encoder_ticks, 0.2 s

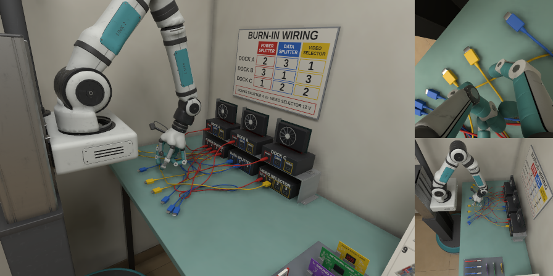R joints -6 29 134 10 41 6, 312 56 865, -42 7 -91, 90 -13 -42, 39, tips 0 28 100, 23 -7 147, 16 22 108, -16 22 108, -23 -7 147. Torso joints 713. Base. Camera -43 -704 1305, 56 75 -36, 81 -58 6
1980,2378,3578,2161,2517,2111,39,0,28,100,23,-7,147,16,22,108,-16,22,108,-23,-7,147,713,0,0,2048

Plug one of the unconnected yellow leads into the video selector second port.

2001,2382,3578,2140,2511,2106,38,0,28,100,23,-7,147,16,22,108,-16,22,108,-23,-8,146,713,0,0,2048
